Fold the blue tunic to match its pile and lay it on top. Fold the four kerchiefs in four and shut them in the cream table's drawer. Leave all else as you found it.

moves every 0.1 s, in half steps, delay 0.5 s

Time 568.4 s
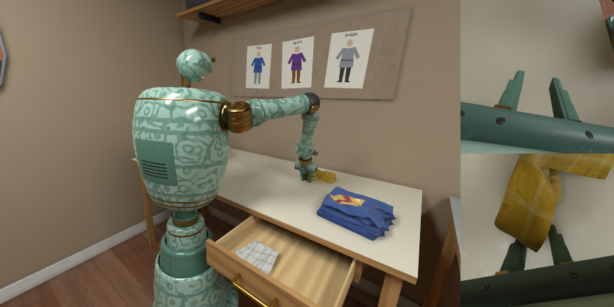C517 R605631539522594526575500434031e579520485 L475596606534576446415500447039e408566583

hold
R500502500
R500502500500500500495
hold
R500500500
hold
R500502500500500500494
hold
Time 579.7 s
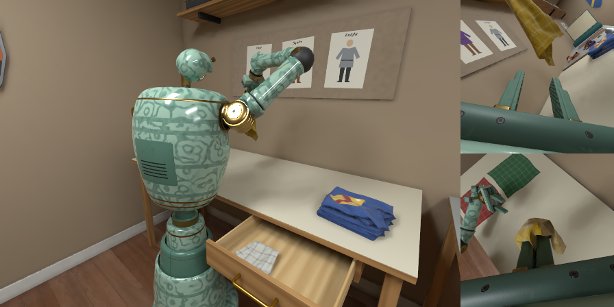C517 R520515571478576561594500535002e564480473 L475575603586471458499581441039e409596556

hold
hold
B500506494
B500518481
B501531467
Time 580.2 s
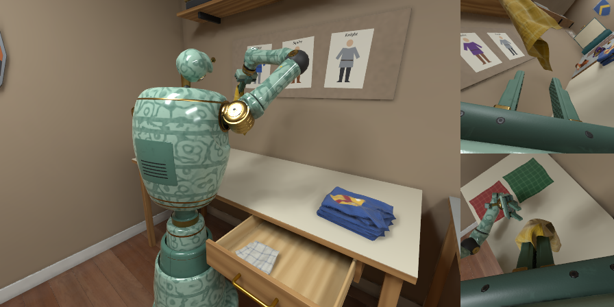C517 R511508575472574561590499543002e563481480 L476573602583462459507580441039e412596554

B501541457
B502547451
B502547450
B502544452
B501538459
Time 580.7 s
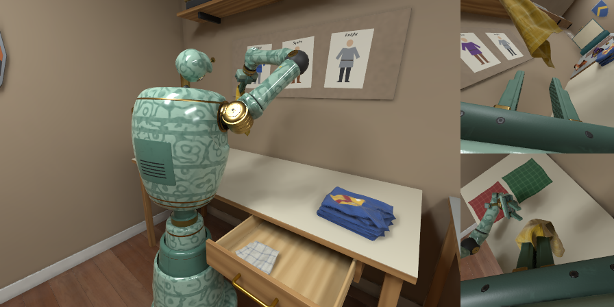C517 R512509575473574562591499541002e560481479 L477573602582463457505580441039e411596557

B501528471
B500514485
hold
hold
R501498496
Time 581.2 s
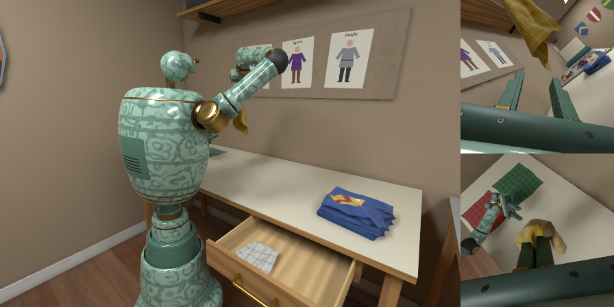C517 R506508574486574565597499522002e535481469 L478573608572463442494580441039e405596577

hold
hold
hold
hold
hold
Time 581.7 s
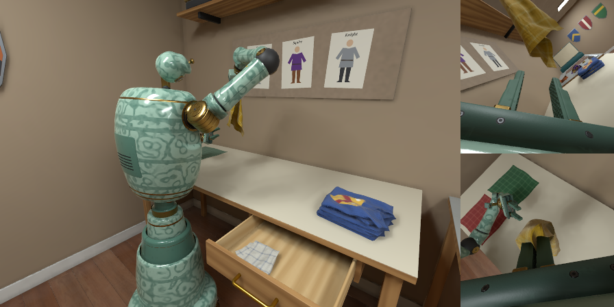C517 R506508573488574566598499518002e531481469 L479573609570463439491580441039e404596579

hold
hold
hold
hold
hold
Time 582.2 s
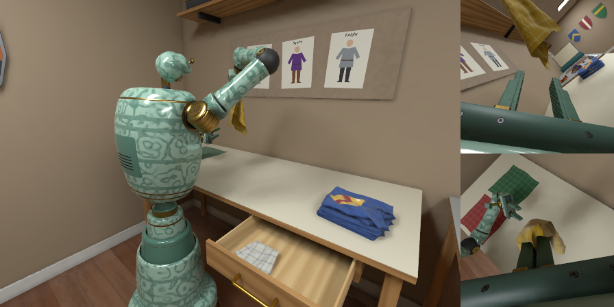C517 R506508574488574566598499518002e531481469 L478573609570463439491580441039e404596579

hold
hold
hold
hold
hold
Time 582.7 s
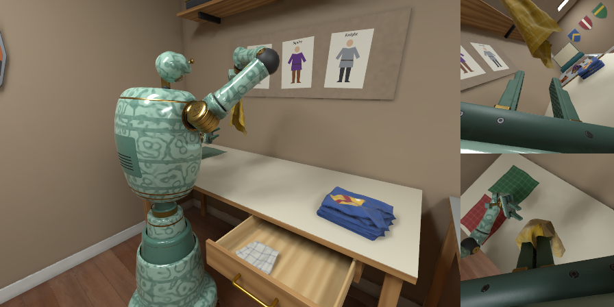C517 R506508574488574566598499518002e531481468 L478573609570463439491580441039e404596579

hold
hold
hold
hold
hold
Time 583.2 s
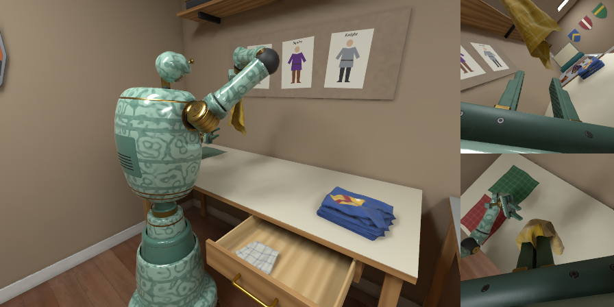C517 R506508574488574566598499518002e531481469 L478573609570463439491580441039e404596579

hold
hold
hold
hold
hold
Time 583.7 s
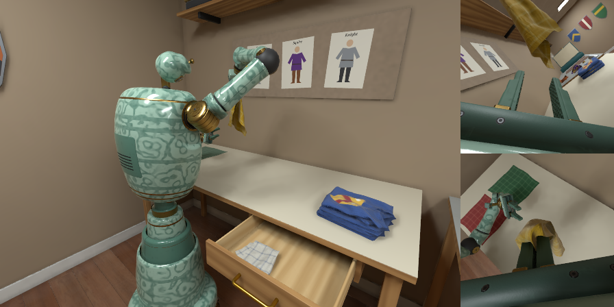C517 R506508574488574566598499518002e531481469 L478573609570463439491580441039e404596579

hold
hold
hold
hold
hold
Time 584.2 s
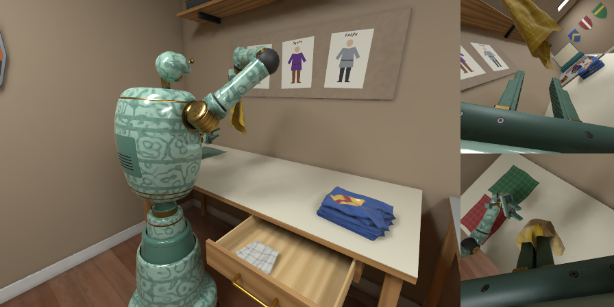C517 R506508574488574566598499518002e531481469 L478573609570463439491580441039e404596579

hold
L496506487496502499500
L490512472490504499500
L484520457486504498500
L481526447482506497500
L480528443480508497500
L480528445480508497500
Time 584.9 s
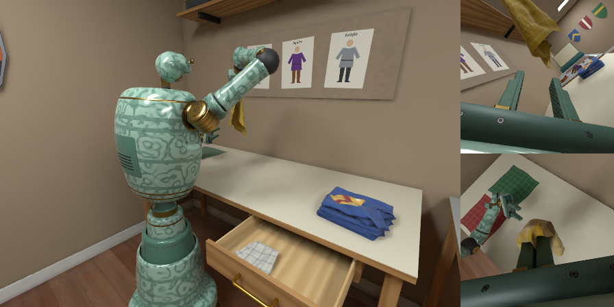C517 R506508574488574566598499518002e531481468 L478573609570462439491580441039e404597578

L482524455484506496500
L489516466488504496500
L494508483
L497502495
hold
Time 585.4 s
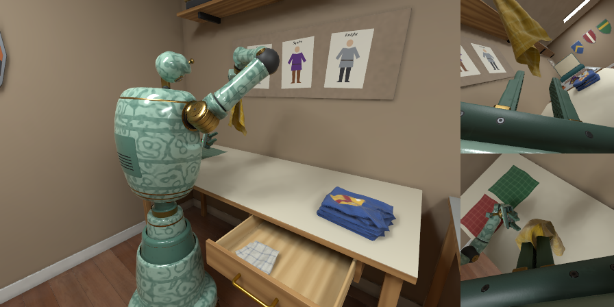C517 R506508574488574566598499518002e531481469 L475579597566453442489571431039e400603567

hold
hold
hold
L500498498
hold
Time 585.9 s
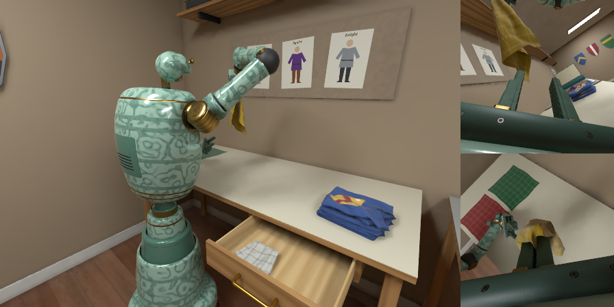C517 R506508574488574566598499518002e531481469 L472583590564447444489565425039e398605560

hold
L500500500
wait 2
R500498500499506504500 L498496500497500504500
R500498500497512508500 L498492500495500505503
R498498498494516513500e497498506 L496490497495498507500
R498500498492520517500e501502508 L494488499494496511500
R500500500492524517500 L494488499492496513500
R500498500494524517500e499498508 L494488499492496511500
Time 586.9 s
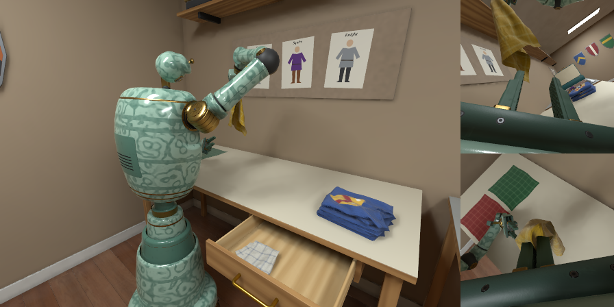C517 R506508574489574566598499518002e531481468 L472583590564447444488565425039e398605560

R498498500494524517500e505506509 L494488497492496511500
R500500498493524519500e505506511 L496488497492496511500
R500500500491524519500 L496488499490496511500
R500500500492524517500e497498510 L494488499492498511500
R498500500494524517500e503506510 L492490499492498511500
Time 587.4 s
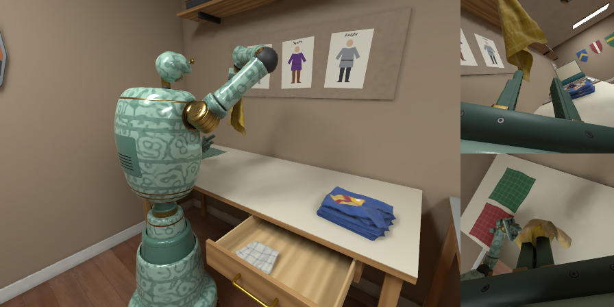C517 R506508574490577563599515497002e530480470 L471580590571451450484558420042e395607555

R500500500494524517500e505508511 L494488499492496511503
R500498498492522517500 L496488497492496511500
R498498498491522519500e499500508 L494488497492498511500
R498498500494524517500e503504508 L494488499492498511500
R500500500494524517500 L496488499492496511500
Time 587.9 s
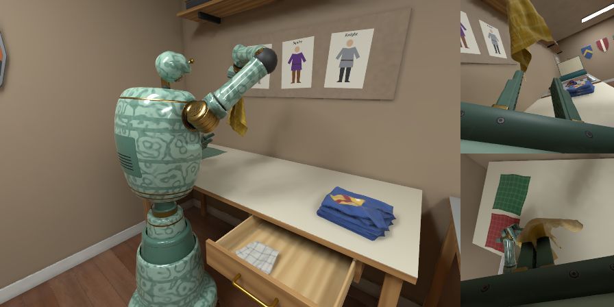C517 R506508574491580559591531473002e531480473 L469577589578455456481550415042e392608550

R500500500494524517500e501502506 L496488497490496511500e498500484
R498498498496524518500e503506506 L496488497490496511500
R500498498496524518500 L496486497489496509500
R500500500497526518500 L498486500489496509500
R498498500498526516500e502502500 L498486500489496509500
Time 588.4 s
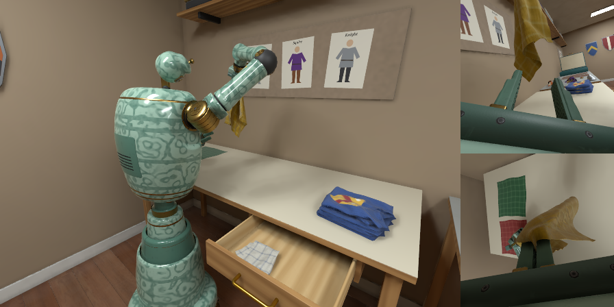C517 R506508574490582556577542451002e531481475 L468574589584461462479541411045e389608547

R498498500496526516500 L496486497489496509500e482500496
R500500500497524518500e502502502 L498488498489496509500e476502501
R498500500497524518500 L498488498489496509500e478502501
R500500498498526516500e502502500 L498488498489496509500
R500498498498526516500e504504503 L498486498489496509500
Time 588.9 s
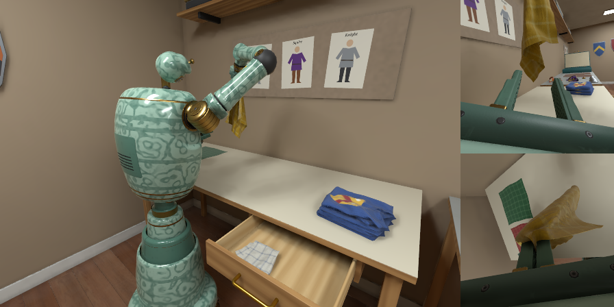C517 R506508574489583555557550435002e530480475 L468570589588465468479531407045e388609544

R500498498497526518500 L498486498489496509500
R500500500496526518500 L498486498489496509500
R498498500496524516500e496496499 L498486498489496509500
R498498500498524516500e502502502 L496486497489496509500
R500500500498526516500e506506503 L498488498489496509500
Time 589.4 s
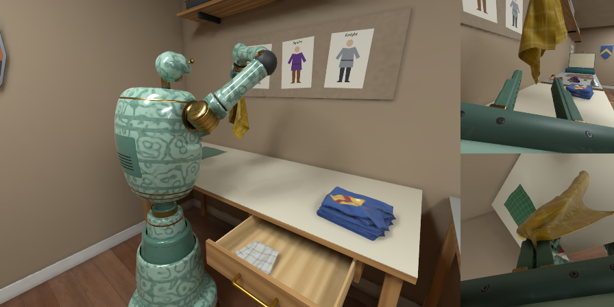C517 R506508574490583555528556422002e531481476 L467567588593470476481517403045e383609543

R500500498498524516500 L498488498491496507500
R498500498498520514500 L498490498493498507500
R498498500499514510500 L498492498493498505500
R498498500499508504500
hold
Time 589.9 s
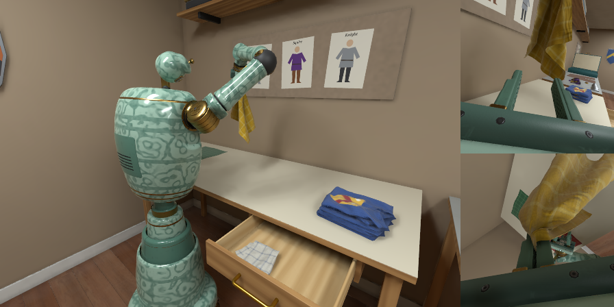C517 R506508574490583555500555417002e531481476 L467563588596476483484505401045e381609542

hold
hold
hold
hold
hold
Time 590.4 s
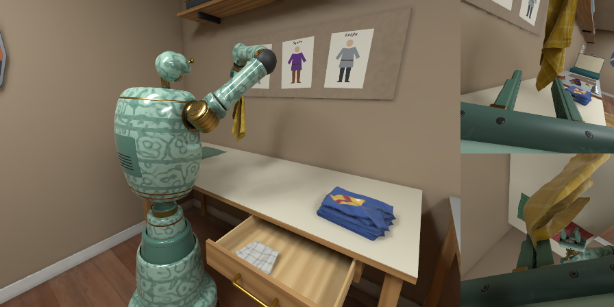C517 R506508574490583555486554417002e530480475 L467562588597479486485500401045e380609542

hold
hold
hold
hold
hold
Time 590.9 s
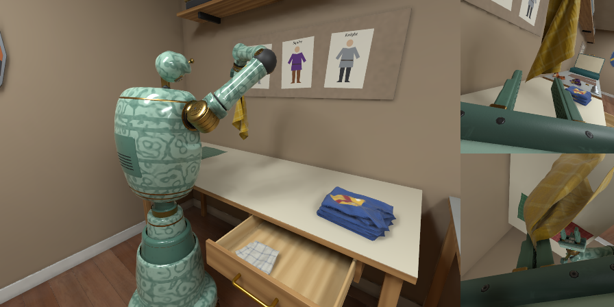C517 R506508574490583555486554417002e530480475 L467562588597479486485500401045e380609542

hold
hold
hold
hold
hold
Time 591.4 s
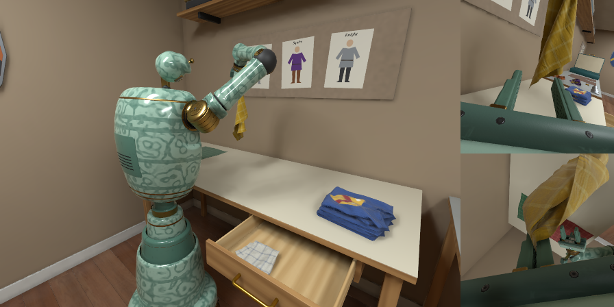C517 R506508574490583555486554417002e530480475 L467562588597479486485500401045e381609542

hold
hold
hold
hold
hold
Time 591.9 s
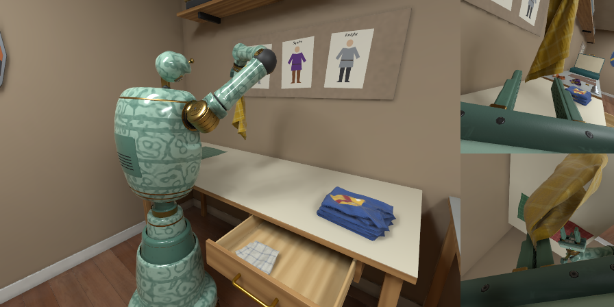C517 R506508574490583555486554417002e530480475 L467562588597479486485500401045e381609542

hold
hold
hold
hold
hold
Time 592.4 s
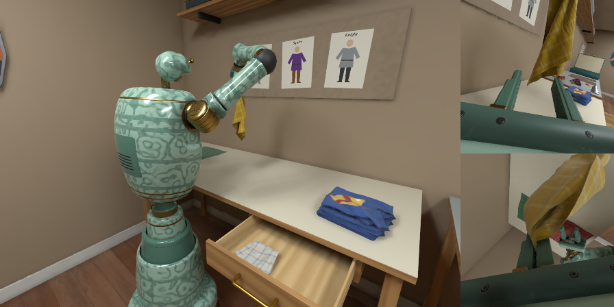C517 R506508574490583555486554417002e530480475 L467562588597479486485500401045e381609542

hold
hold
hold
hold
hold
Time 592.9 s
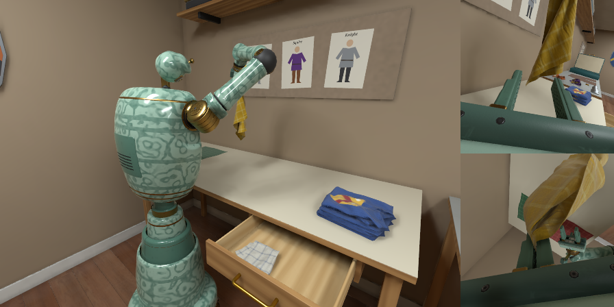C517 R506508574490583555486554417002e530480475 L467562588597479486485500401045e381609542

hold
hold
hold
hold
hold
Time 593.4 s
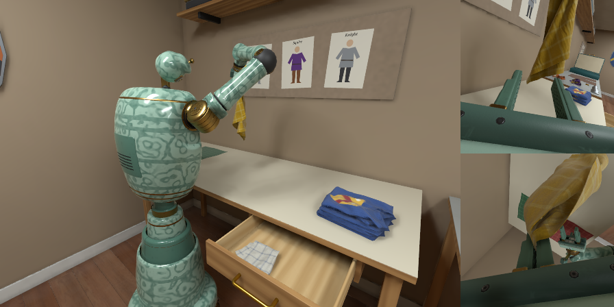C517 R506508574490583555486554417002e530480475 L467562588597479486485500401045e381609542

hold
hold
hold
hold
hold
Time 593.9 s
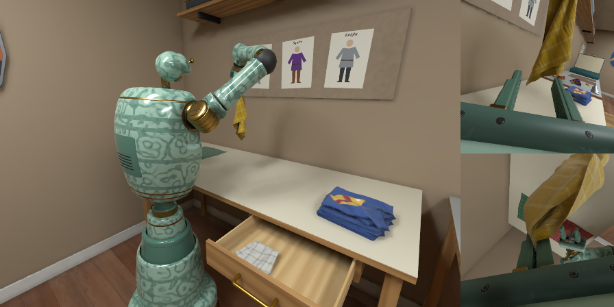C517 R506508574490583555486554417002e530480475 L467562588597479486485500401045e381609542

hold
hold
hold
hold
hold
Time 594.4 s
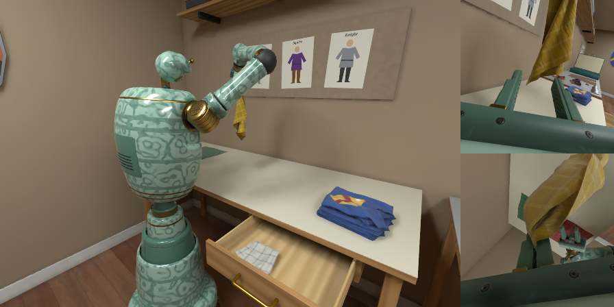C517 R506508574490583555486554417002e530480475 L467562588597479486485500401045e381609542

hold
hold
hold
hold
hold
hold
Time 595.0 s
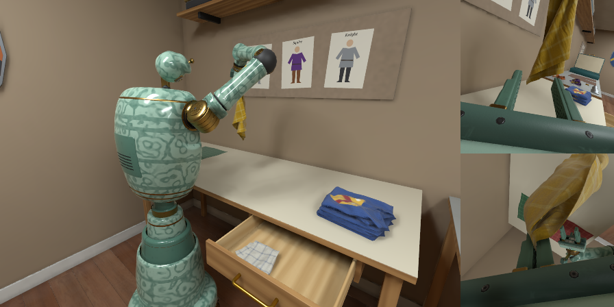C517 R506508574490583555486554417002e530480475 L467562588597479486485500401045e381609542

hold
hold
hold
hold
R500500498500496500500 L502502500500504502500
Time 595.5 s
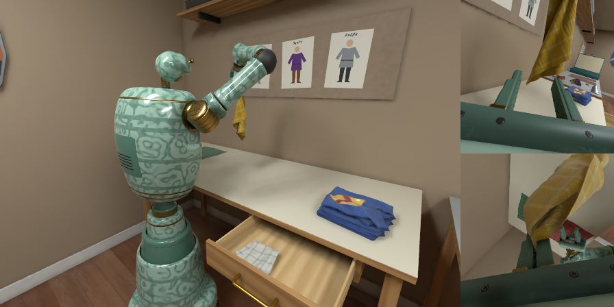C517 R506508574490583555486554417002e530480475 L467562588597479486485500401045e381609542

R501504496500490500500 L506506501500506502500
R499506496500484498500 L512512504502510500500
R499508494503480496500 L516514504502512500500
R499508494503480496500 L516516504502512502500
R499508492502478498500e516524500 L514514504502514502500
R499508492502478498500e516524502 L514514504502514502500
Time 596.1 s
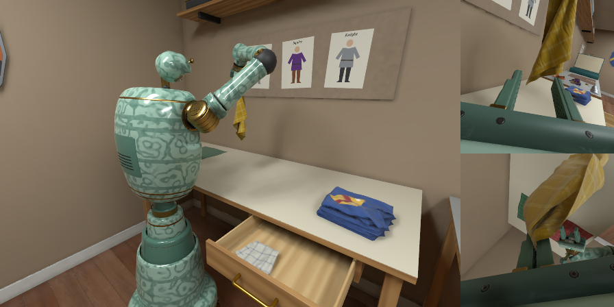C517 R506508574489583555487554417002e530480475 L467562588597479485484500401045e380609543

R499510494500478498500e514520502 L515516506500512502500
R497508492501478496500e512518502 L513516506502512502500
R497508492503478496500 L514516504502514502500
R499508492503480496500 L514514504502514502500
R499510492503478496500 L513514506502512502500
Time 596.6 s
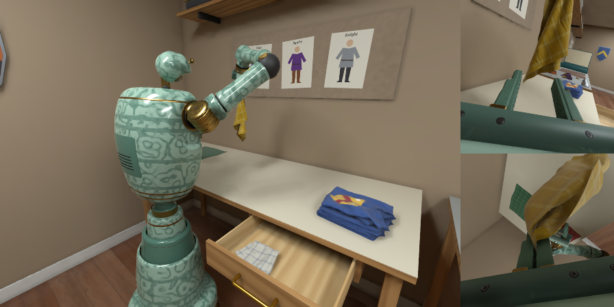C517 R506511572481582554504555417002e534485475 L471566589595481474473501404045e381609551

R497510492503478496500 L514516504502512502500
R497508492502478498500 L514516504500514502500
R499508492502478498500 L513516506501514504500
R501508492503478496500 L515516506501512504500
R499510492501478496500 L514514504502512502500
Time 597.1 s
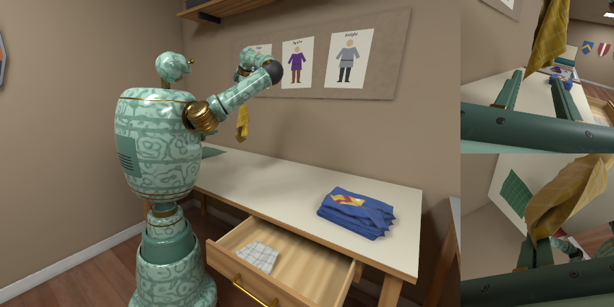C517 R506514570472582550524557421002e538491475 L475571591590483460460501408045e383607561

R499510492501480496500 L514514504502512502500
R497508492503480496500 L513516506502512502500
R499508492503478496500e509520505 L513516506502514502500
R499508492503478496500 L514514504502514502500
R499510490502478498500 L514514504502512502500
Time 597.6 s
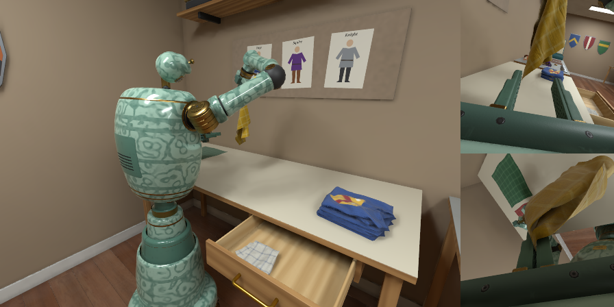C517 R506516568464582545541557429002e540495475 L479575592585486449449501414045e386605570

R499510490502478498500 L514516504502512502500
R499508490503478496500 L513516506502514502500
R499508492501478496500 L513516506500514502500
R499508492501478496500 L513514506500512502500
R499510492503478496500e507522511 L514514504502512502500
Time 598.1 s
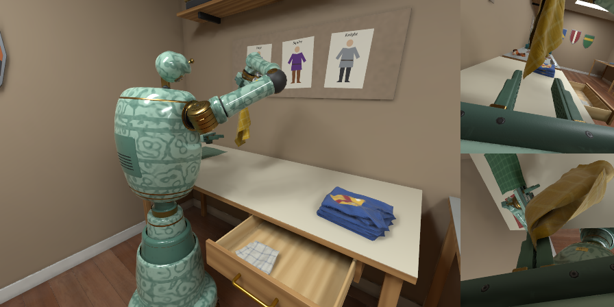C517 R505519566458582539557557441002e542499477 L483580594578488439438501421045e391601577

R499510490503480496500e510534514 L512514504502512502500
R501508492502484498500e508530513 L510512503502510502500
R499504496502488498500e505520509 L505508505502508502500
hold
R498498498 L500500500
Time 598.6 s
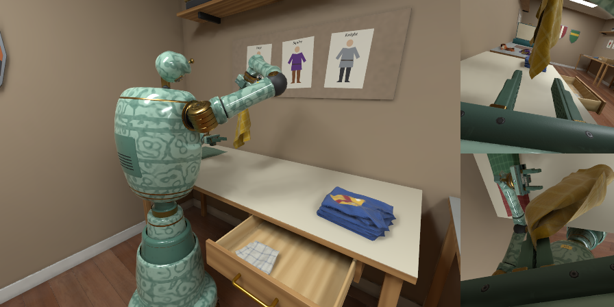C517 R506521563453583531569556455002e543502479 L487584595570490429429500430045e398595584

hold
hold
hold
hold
L509498493498498498500
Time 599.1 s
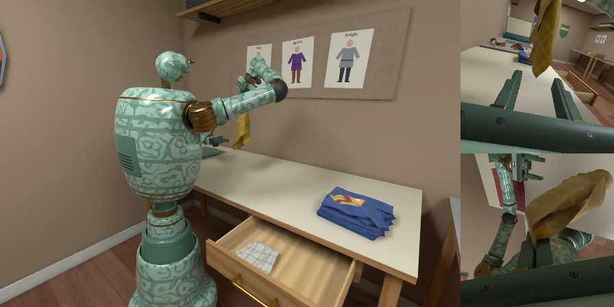C517 R506523562451583528575556464002e544507481 L489587596564492424424500435045e401592588

L522498489498498498496
R500500498 L534500485496496497500
L543500480497494495500
L545500478497494495500
R498498500500498500500 L545500478496494497496
L545500478494494497500
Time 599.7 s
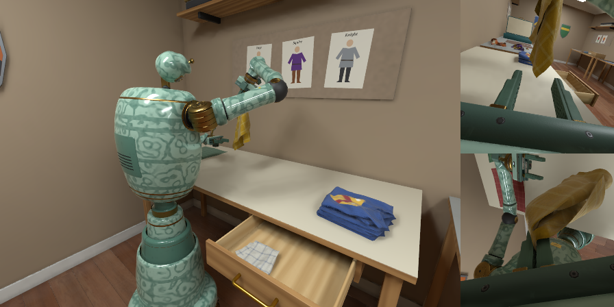C517 R506523562451583528575556464002e544507481 L491587596565491425424500435045e403592586

L547500478495496495500
L544498474
L541496469500498500500
L539494467
L535494467500498500500
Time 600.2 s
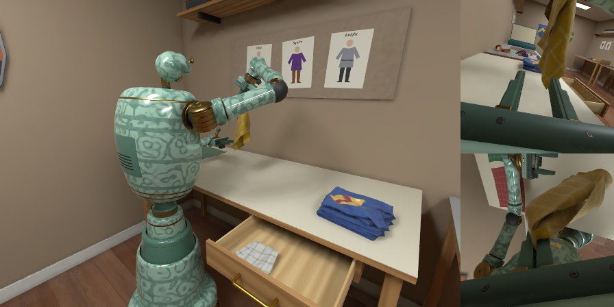C517 R506523562451583527575556464002e544507481 L501587591568486428427500432037e410592582

L529494464
L521494463
L509494467
L498496473
L494498487
